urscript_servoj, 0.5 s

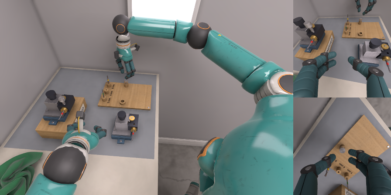R joints 110 50 -78 58 97 -92 -134, 638 -214 97, 0 0 -100, -97 25 0, 30, tips 0 -24 145, 12 23 146, -12 23 146. L joints 80 78 -55 126 67 -45 110, 527 111 121, 54 -55 -64, -78 -61 -14, 28, tips 0 23 145, 12 -22 146, -12 -22 146. Torso joints 429. Base. Camera 224 253 587, 35 -59 -73, -83 -56 4
servoj([1.9113, 0.8660, -1.3598, 1.0073, 1.6984, -1.6064, -2.3340]) # right
rq_move(193) # right
set_thumb([0.000, -0.024, 0.145]) # right
set_index([0.012, 0.023, 0.146]) # right
set_middle([-0.012, 0.023, 0.146]) # right
servoj([1.3930, 1.3664, -0.9547, 2.1990, 1.1772, -0.7779, 1.9228]) # left
rq_move(198) # left
set_thumb([0.000, 0.023, 0.145]) # left
set_index([0.012, -0.022, 0.146]) # left
set_middle([-0.012, -0.022, 0.146]) # left
set_torso([0.429])
set_base([0.000, 0.000, 0.0000])

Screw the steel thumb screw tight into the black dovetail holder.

servoj([1.8394, 0.8565, -1.3581, 1.0274, 1.6614, -1.5340, -2.3241]) # right
rq_move(192) # right
set_thumb([0.000, -0.024, 0.146]) # right
rq_move(197) # left
set_index([0.012, -0.023, 0.146]) # left
